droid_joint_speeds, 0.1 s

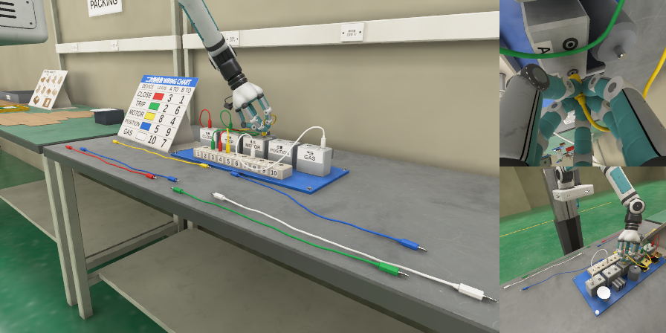R joints -2 71 66 -50 39 101, 783 -97 123, 27 -48 -84, 42 -72 55, 5, tips 0 -16 141, 11 -4 146, 5 6 145, -5 7 144, -11 -3 147. Torso joints 851. Camera -80 -672 302, 77 57 -29, 60 -80 2

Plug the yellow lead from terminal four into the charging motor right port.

[-0.05, 0.09, -0.02, -0.29, 0.02, 0.31, 0.89, 0.000, 0.000, 0.000, 0.000, 0.000, 0.000, 0.000, 0.000, 0.000, 0.000, 0.000, 0.000, 0.000, 0.000, 0.000, 0.000]
